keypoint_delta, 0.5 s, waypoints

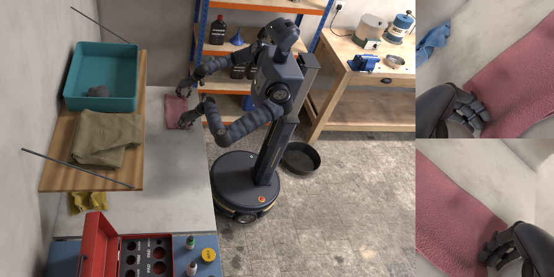R 29 1381 1627, 0 100 0, -99 0 -14, 32, tips 15 23 124, 21 71 125, 4 70 125, -13 70 122, -27 73 109. L 59 1381 1365, 1 100 0, 100 -1 8, 25, tips 16 -31 123, 21 -73 125, 4 -68 125, -12 -68 122, -28 -71 109. Base. Camera 2204, 10 73 68, 99 -13 0

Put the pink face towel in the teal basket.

R500497500495500500504500501t500499500i500499500m500500500r500500500l499500501 L500497501505500500496500499t500501501i500499501m500502500r500502500l501502500 B500500500
